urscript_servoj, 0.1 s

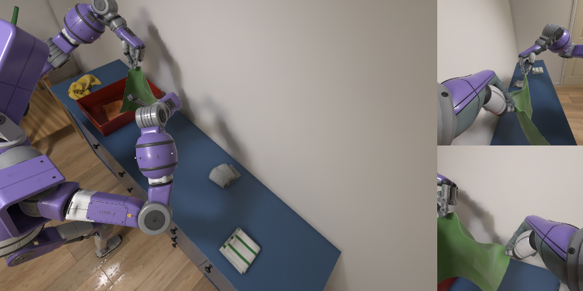R joints 99 57 -42 117 71 -73 63, 535 -145 350, 17 51 -85, 98 -1 19, 0, tips 13 43 124, 17 52 126, 7 45 63, -10 43 56. L joints 117 25 -46 64 106 -94 -11, 554 56 395, -27 -29 -92, -45 88 -14, 0, tips 10 -40 124, 18 -48 125, 6 -45 62, -10 -43 56. Torso joints 419. Base. Camera 180 -614 1000, 49 26 -83, 67 -73 16
servoj([1.7272, 0.9922, -0.7286, 2.0500, 1.2450, -1.2794, 1.0931]) # right
rq_move(255) # right
set_thumb([0.013, 0.043, 0.124]) # right
set_index([0.017, 0.052, 0.126]) # right
set_middle([0.007, 0.045, 0.063]) # right
set_ring([-0.010, 0.043, 0.056]) # right
servoj([2.0411, 0.4343, -0.7968, 1.1175, 1.8415, -1.6361, -0.1847]) # left
rq_move(255) # left
set_thumb([0.010, -0.040, 0.124]) # left
set_index([0.018, -0.048, 0.125]) # left
set_middle([0.006, -0.045, 0.062]) # left
set_ring([-0.010, -0.043, 0.056]) # left
set_torso([0.419])
set_base([0.000, 0.000, 0.0000])

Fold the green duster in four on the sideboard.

servoj([1.8145, 0.9545, -0.7540, 2.0338, 1.2355, -1.3811, 1.0486]) # right
set_thumb([0.017, 0.065, 0.114]) # right
set_index([0.021, 0.029, 0.115]) # right
set_ring([-0.010, 0.042, 0.056]) # right
servoj([2.0348, 0.4076, -0.7949, 1.0535, 1.8571, -1.6745, -0.2768]) # left
set_thumb([0.017, -0.063, 0.115]) # left
set_index([0.021, -0.025, 0.113]) # left
set_base([0.000, 0.000, -0.0002])
